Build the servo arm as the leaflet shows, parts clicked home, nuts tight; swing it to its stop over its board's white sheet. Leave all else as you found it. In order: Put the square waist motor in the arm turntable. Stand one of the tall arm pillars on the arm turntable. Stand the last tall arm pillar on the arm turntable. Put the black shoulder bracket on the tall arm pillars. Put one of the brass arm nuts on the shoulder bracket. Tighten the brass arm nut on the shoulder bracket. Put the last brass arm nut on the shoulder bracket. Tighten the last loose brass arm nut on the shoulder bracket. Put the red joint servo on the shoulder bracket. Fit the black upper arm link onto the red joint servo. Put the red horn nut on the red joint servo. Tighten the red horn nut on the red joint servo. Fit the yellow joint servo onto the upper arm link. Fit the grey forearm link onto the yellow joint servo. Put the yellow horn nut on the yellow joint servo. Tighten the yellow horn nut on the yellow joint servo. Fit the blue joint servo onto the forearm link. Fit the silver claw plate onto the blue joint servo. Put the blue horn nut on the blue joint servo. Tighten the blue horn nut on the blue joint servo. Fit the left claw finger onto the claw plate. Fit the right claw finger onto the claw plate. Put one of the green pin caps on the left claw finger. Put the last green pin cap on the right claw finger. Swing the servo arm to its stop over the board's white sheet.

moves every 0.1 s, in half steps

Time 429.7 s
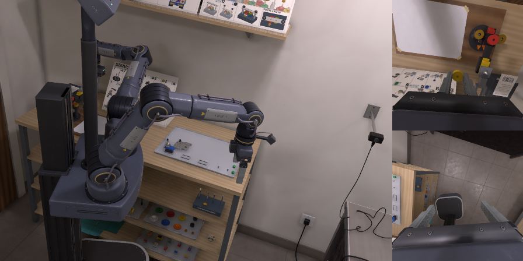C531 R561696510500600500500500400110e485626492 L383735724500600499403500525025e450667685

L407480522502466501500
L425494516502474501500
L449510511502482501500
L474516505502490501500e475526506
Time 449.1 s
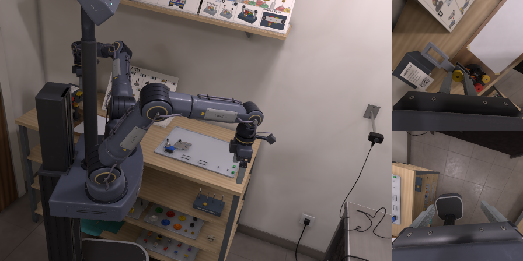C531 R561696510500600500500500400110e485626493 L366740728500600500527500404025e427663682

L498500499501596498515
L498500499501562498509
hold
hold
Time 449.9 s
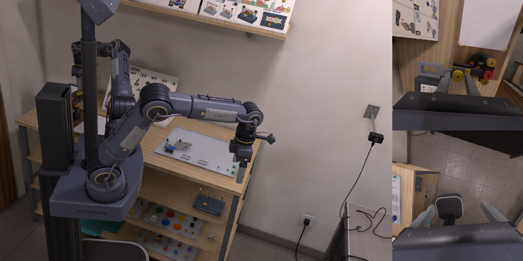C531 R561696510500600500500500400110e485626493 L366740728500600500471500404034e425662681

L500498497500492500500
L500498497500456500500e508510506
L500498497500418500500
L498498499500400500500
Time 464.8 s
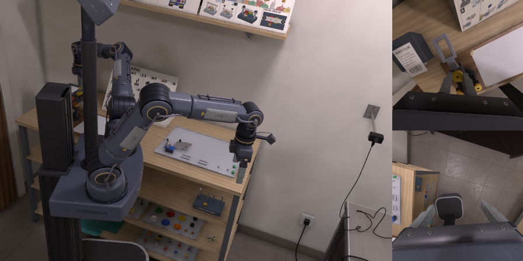C531 R561696510500600500500500400110e485626493 L366740728500600500562500421024e428665683

L498498499502508501500
L498498499502510501500
L498498499500510500500
L497498498500508500500
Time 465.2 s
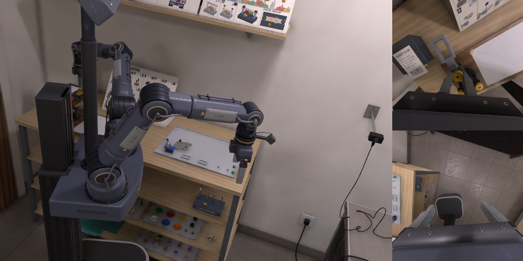C531 R561696510500600500500500400110e485626493 L367740728500600500558500418024e428665683

L497498498500508500500
L497498498500510500500
L498498499500510500500
L498498499502508501500
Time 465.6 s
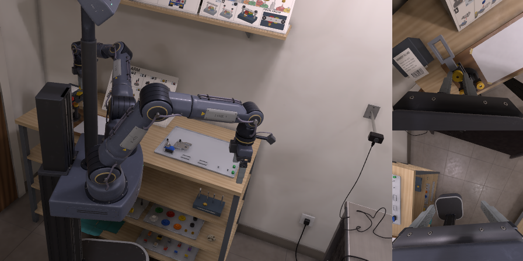C531 R561696510500600500500500400110e485626493 L366740728500600500553500415024e428665683

L498498499502506501500
L498498499500498500500
hold
hold
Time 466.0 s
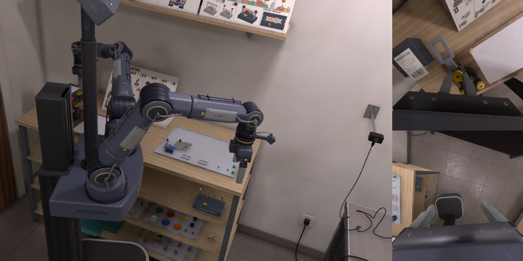C531 R561696510500600500500500400110e485626493 L366740728500600500553500415024e428665683

hold
hold
L500498497500500500514
L500498497500500500509
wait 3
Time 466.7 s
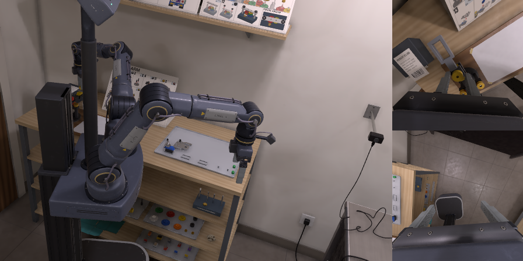C531 R561696510500600500500500400110e485626493 L366740728500600500553500415033e428665683

hold
L498496499
L498488499
L502478497
L514466498501494498500
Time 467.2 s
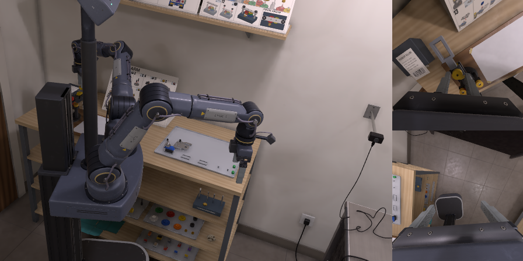C531 R561696510500600500500500400110e485626493 L367737728500600500554500416033e428664682

L536466500501486498487
L563484500500478500500
L586504500500470500500
L598512497500464500500
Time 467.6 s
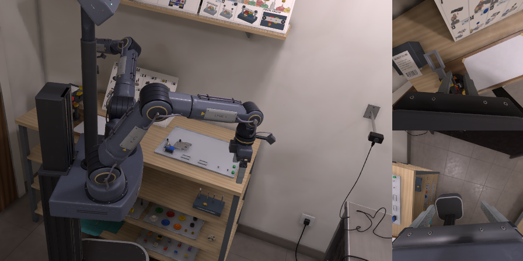C531 R561696510500600500500500400110e485626492 L382735728500600501569500427022e438657680

L599514493500462500500e577476488
L594514489498464499500
L593516488498464499500
L591514484500464500500
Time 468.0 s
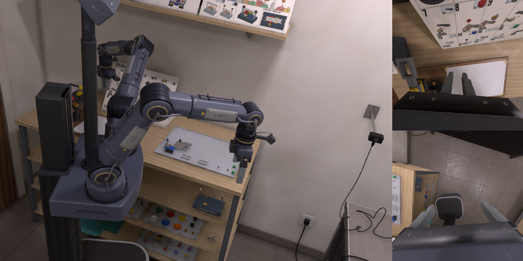C531 R561696510500600500500500400110e485626493 L404738726500600500586500450020e454651676

L590514481500464500500
L588514477500462500500e559484472
L585514474498462499500
L586514470498462499500
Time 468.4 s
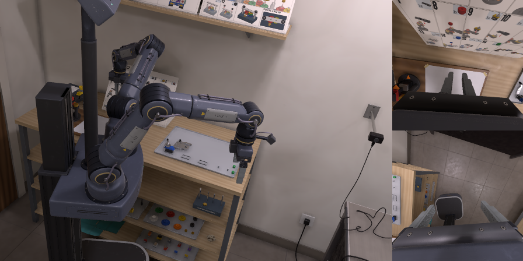C531 R561696510500600500500500400110e485626493 L423742721500600500597500476020e467647670

L580512468500464500500
L581514464500462500500
L578514461500462500500e549490462
L576514460500464500500e550492460
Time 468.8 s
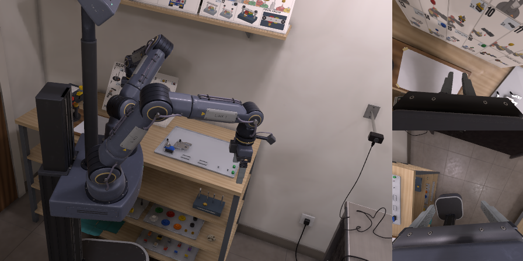C531 R561696510500600500500500400110e485626493 L439745714500600500600500501020e477643661

L574514456500464500500e547492458
L575514452500462497500e547492455
L573512448500462497500
L569512447500464500500
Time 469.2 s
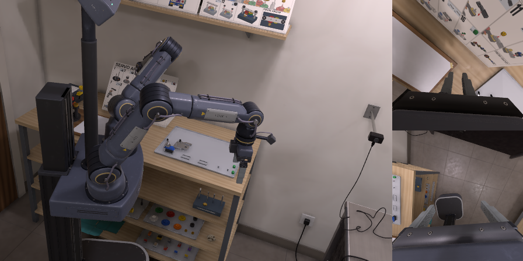C531 R561696510500600500500500400110e485626492 L457748703500600500595500532020e487641651

L567514443500464500500
L567514438500462500500
L564514436498462499500e546504440
L561514433498464499500e546508437
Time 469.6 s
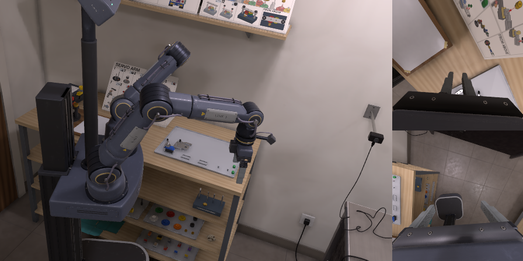C531 R561696510500600500500500400110e485626492 L470751691500600500584500554020e497641639

L560516428500462500500
L560516425500462500500
L557514423500462500500
L554514420500464500500
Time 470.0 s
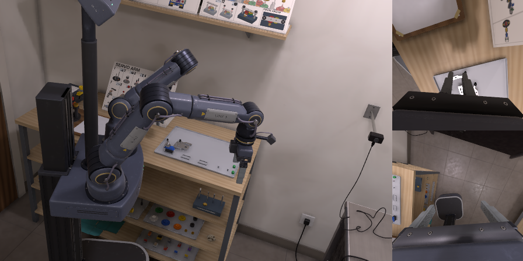C531 R561696510500600500500500400110e485626492 L485755673499600500563500578020e505642622

L552516419498464499500e526512414
L551516413500462497500e522516409
L545518418500466500500e514514415
L535524434500474500500e510516437
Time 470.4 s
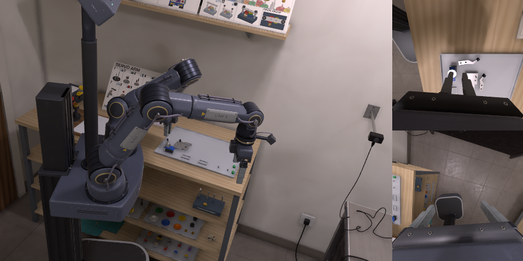C531 R561696510500600500500500400110e485626492 L496759656499600501540500592020e509645603

L522526454498482499500e511518463
L509520479498490499500
L502514494
hold
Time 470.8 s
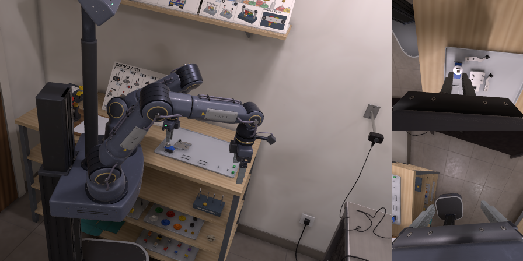C531 R561696510500600500500500400110e485626492 L498763651499600500534500594020e511648599

hold
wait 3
L499500502
hold
hold
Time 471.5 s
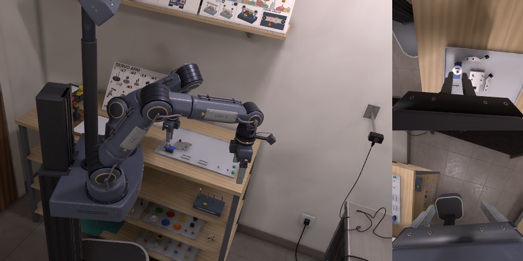C531 R561696510500600500500500400110e485626492 L498763652500600500534500594020e511648599

L496510499
L493522500
L496528499
L498526499
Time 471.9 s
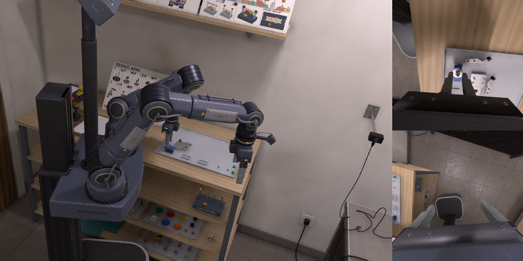C531 R561696510500600500500500400110e485626492 L497767652499600500534500594020e513651602

L498520499
L497512500
L497506500
hold
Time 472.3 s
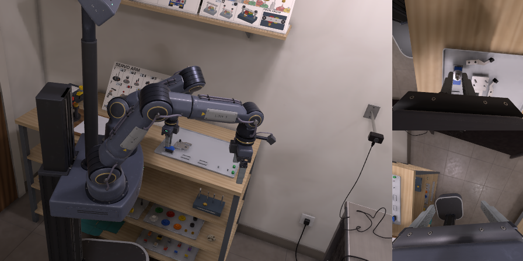C531 R561696510500600500500500400110e485626492 L497771652500600500534500594020e514653604

hold
L498498499500500500480
hold
hold
hold
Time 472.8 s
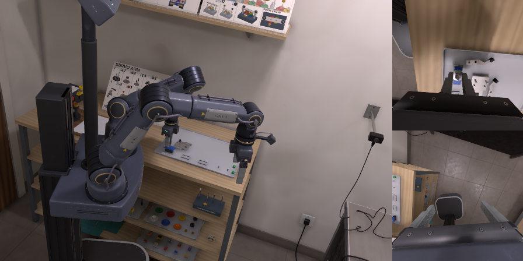C531 R561696510500600500500500400110e485626492 L497771651500600500534500594015e514653604

hold
hold
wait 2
L497490500
L496478502
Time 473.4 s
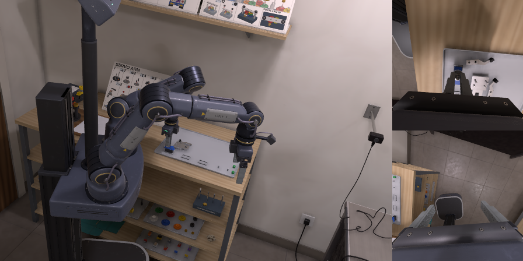C531 R561696510500600500500500400110e485626492 L497771651500600500534500594011e514652603

L491464511500504500500
L483456525500510500500
L465460552500516500500e486480537
L448468574500524500500e488488569
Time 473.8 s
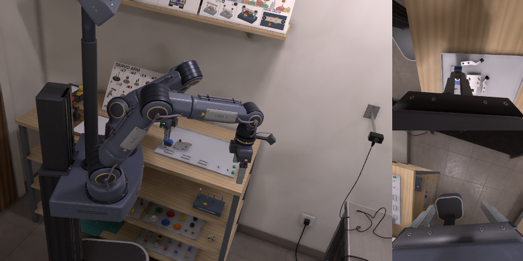C531 R561696510500600500500500400110e485626492 L493762658500600500541500591011e510647606

L438474584500528500500e484490583
L436472587500530500500e477490586
L434472583500530500500e472490582
L430472582500530500500e468490581
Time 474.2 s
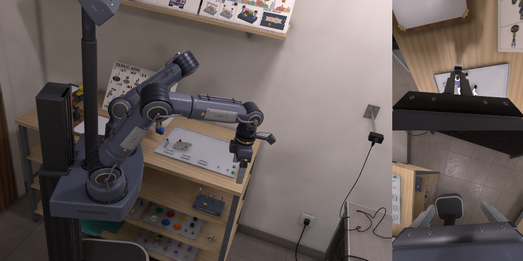C531 R561696510500600500500500400110e485626492 L480756676500600500560500580011e506644625

L428472581501532498500e463492578
L426470580503532500500
L426472574502530501500
L421472573500530500500
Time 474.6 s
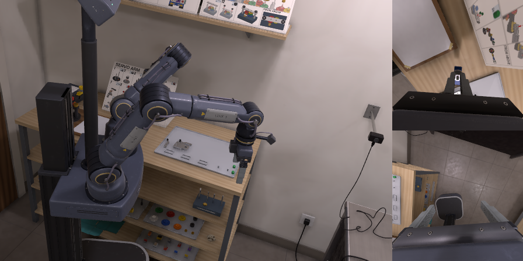C531 R561696510500600500500500400110e485626492 L467751692500600500575500566011e496643642

L421472570500530500500
L418470568502532501500
L419472564502532501500e455510556
L416470564500530500500e453516558
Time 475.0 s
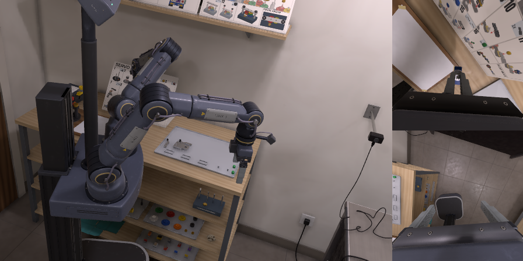C531 R561696510500600500500500400110e485626492 L449745707500600500589500546011e485644655

L414472560500530500500e447518555
L409470559501532498500e444518553
L409470556503532500500
L409472554502530501500
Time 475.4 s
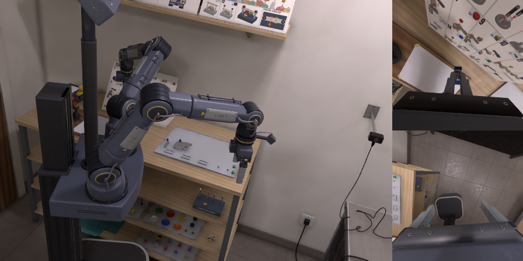C531 R561696510500600500500500400110e485626492 L430739721500600500597500524011e473648667

L407472549500530500500
L406472547500530500500
L405472545503530500500
L400470545503530500500e424542540
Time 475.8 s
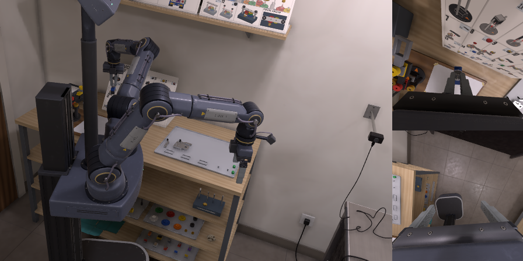C531 R561696510500600500500500400110e485626492 L408732734500600500600500498011e458654677

L398470541500530500500
L400472539500530500500
L399474536503530500500
L402476533503528500500
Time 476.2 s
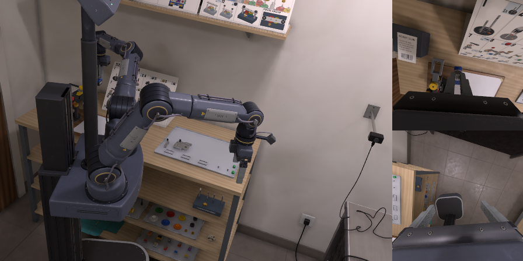C531 R561696510500600500500500400110e485626492 L386727743500600499597500475011e437665684

L420494522502522501500
L441510515502518501500
L470516510
L490512503
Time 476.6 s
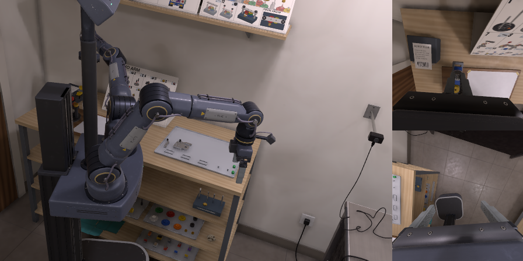C531 R561695510500600500500500400110e485626492 L374728747500600500593500463011e420674684

L498506499
hold
hold
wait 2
L500498497
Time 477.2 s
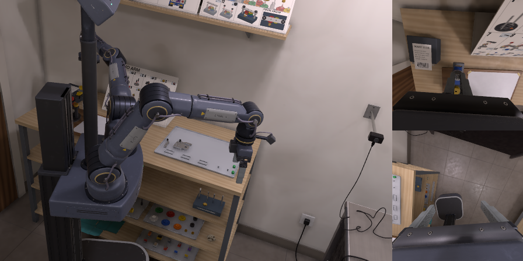C531 R561696510500600500500500400110e485626492 L374729747500600500593500463011e420674684

L501498496
hold
hold
hold
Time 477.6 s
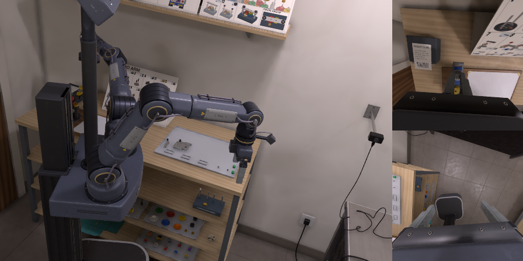C531 R561696510500600500500500400110e485626492 L374729747500600500593500463011e421674684

L500500497
L500504497
L500506497
L500508497
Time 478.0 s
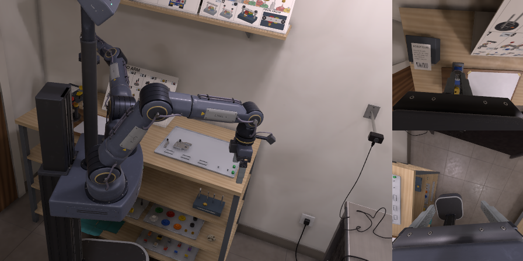C531 R561696510500600500500500400110e485626492 L374730747500600500593500463011e422674685

L500508497
L500508497
L500508497
L500508497
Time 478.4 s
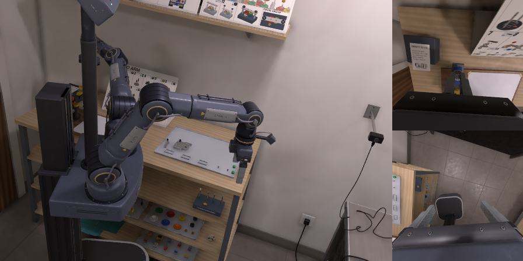C531 R561696510500600500500500400110e485626492 L374732747500600500593500463011e422674685

L498508499
L498508499
L500508497
L500508497
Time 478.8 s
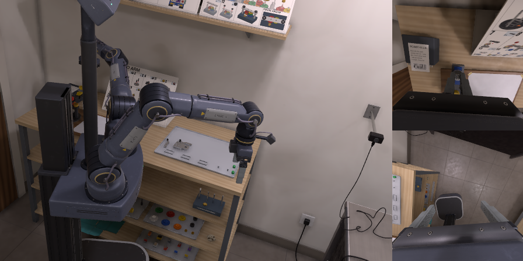C531 R561696510500600500500500400110e485626492 L374734747500600500593500463011e423675685

L500508497
L500508497
L500508497
L500506497
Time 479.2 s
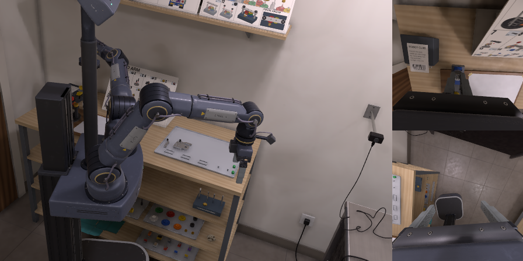C531 R561696510500600500500500400110e485626492 L374736747500600500593500463011e423675686

L500506497
L500508497
L500510497
hold
hold
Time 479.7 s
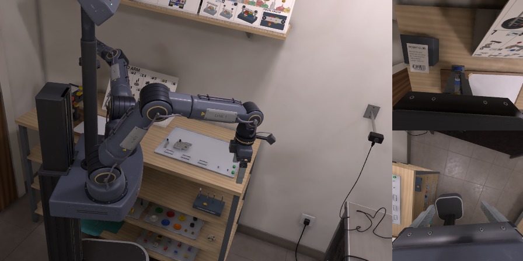C531 R561696510500600500500500400110e485626493 L374736747499600501593501463011e423676686

L498500496
L498496496498500499515
L498496496498500499508
hold
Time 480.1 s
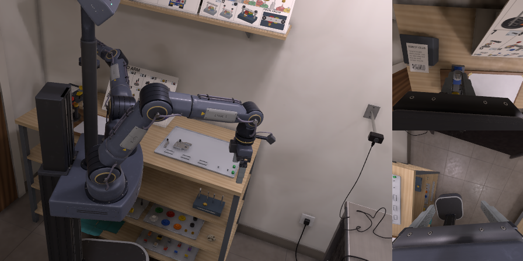C531 R561696510500600500500500400110e485626493 L374736747500600500593500463026e423676685

hold
hold
hold
L498494499
L498478499
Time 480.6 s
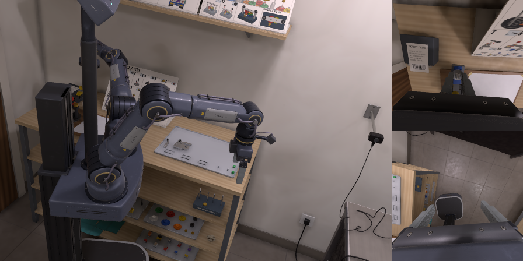C531 R561696510500600500500500400110e485626492 L374736747500600500593500463019e422676685

L502462497
L513454490500498500500
L526458482500492500525e544466498
L553478467500482500500
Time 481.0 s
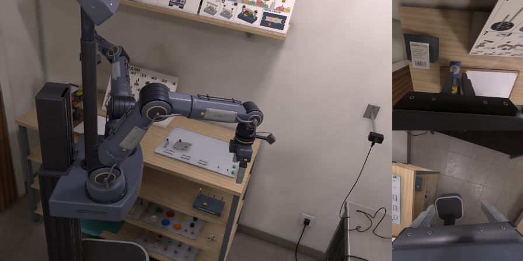C531 R561695510500600500500500400110e485626492 L376728745500600500593500464019e426670685

L577502456500476500500
L589516447500474500500
L591524444500472500500
L591528444500470500500
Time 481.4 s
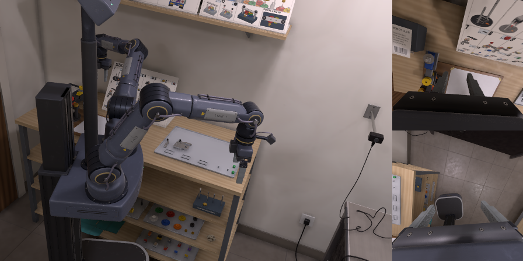C531 R561696510500600500500500400110e485626492 L392729736500600501598500481044e449657680

L590528445498470499500e582462465
L591528444498472499500e578468461
L590526445499472502500
L593526445499472502500
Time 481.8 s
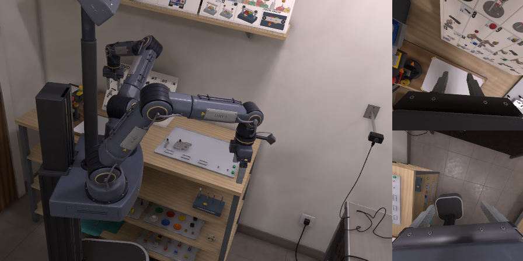C531 R561696510500600500500500400110e485626493 L412736724500600501600500503044e466648671

L590526445498472499500
L590528445498472499500
L589526447498472499500e555484454
L591526446500472500500e559490452
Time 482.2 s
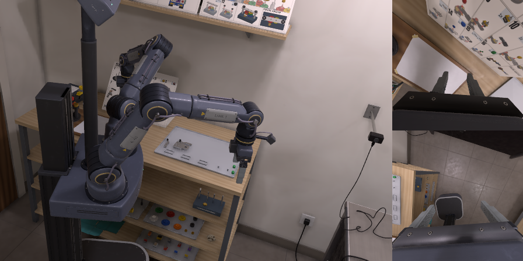C531 R561696510500600500500500400110e485626493 L435743711500600500596500527044e478643660

L589528447500472500500e555492451
L590528445500472500500e553496450
L589526447501472498500e555500449
L590526445500472497500
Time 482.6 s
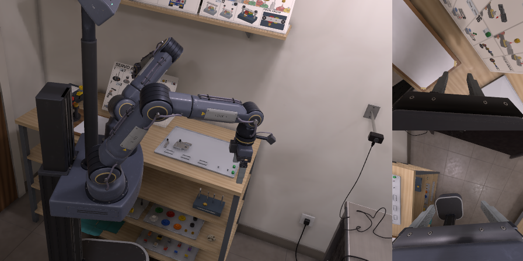C531 R561696510500600500500500400110e485626493 L455749700500600501588500547044e490642649

L590528445498470499500
L590528445500472500500
L589526447500472500500
L591526446498472499500e553524435
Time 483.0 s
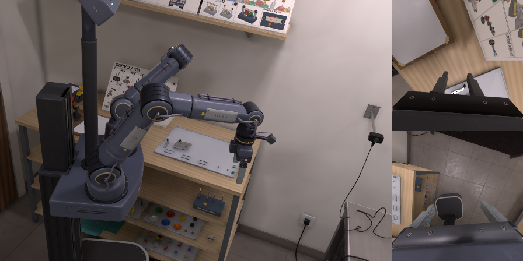C531 R561696510500600500500500400110e485626492 L472754689500600501577500563044e501644636

L590526448498472499500e551528433
L591528446501472498500e546528430
L589528447501472498500
L590528445500470500500
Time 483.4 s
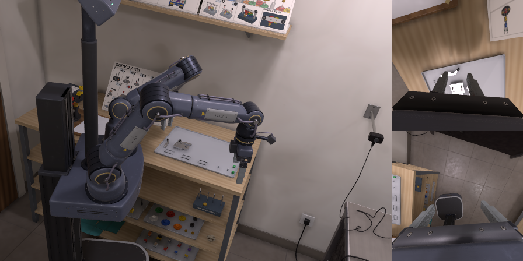C531 R561696510500600500500500400110e485626492 L492761678500600500562500578044e511650621

L587526448500472500500
L589526447500472497500
L586526450500472497500e524538435
L568530461500478500500
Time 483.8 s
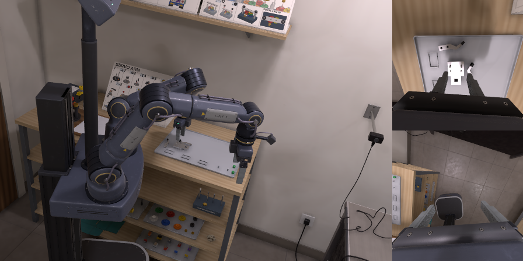C531 R561696510500600500500500400110e485626492 L512767666500600500544500590044e517657606

L547532471500484500500
L524524485
L506516495
hold
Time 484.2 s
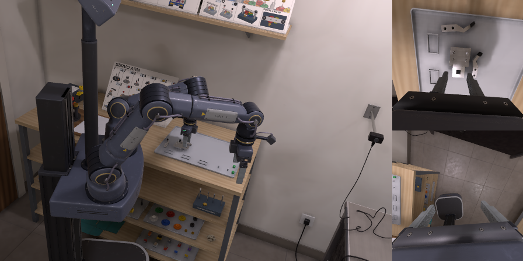C531 R561696510500600500500500400110e485626492 L521773661499600500534500594044e520663602

hold
hold
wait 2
L496500502
hold
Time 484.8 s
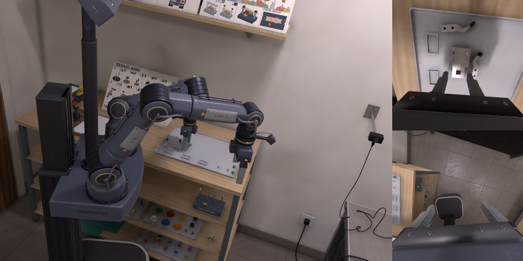C531 R561696510500600500500500400110e485626492 L521774661500600500535500594044e520663603

hold
hold
L500512500
L500526500
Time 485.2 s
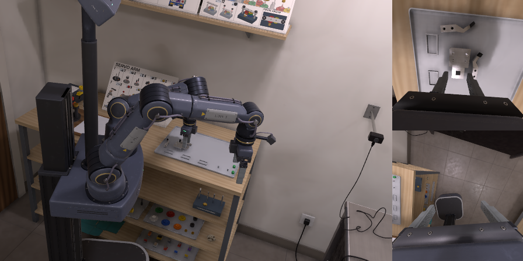C531 R561696510500600500500500400110e485626492 L521775661500600500535500594044e520663603

L500524500
L500514500
hold
hold
